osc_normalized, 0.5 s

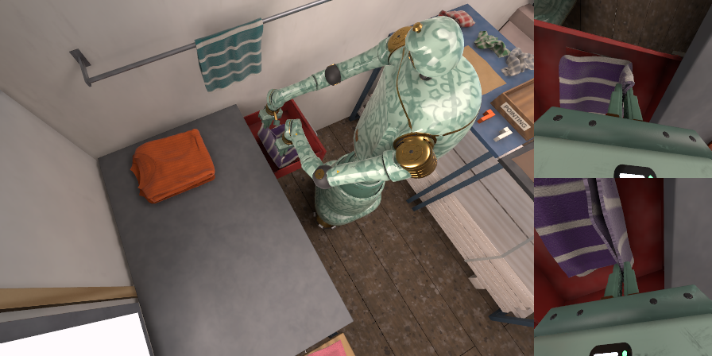R 570 -114 777, 20 13 -97, 81 53 24, 5. L 470 31 772, 17 12 -98, 82 53 20, 5. Base. Camera 483 661 1996, 4 -37 -93, -99 -12 1

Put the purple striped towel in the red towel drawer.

[-0.172, -0.123, -0.118, 0.028, -0.038, -0.033, 0.93, -0.158, -0.120, -0.116, 0.016, -0.029, -0.014, 0.95, 0.000, 0.000, 0.000]
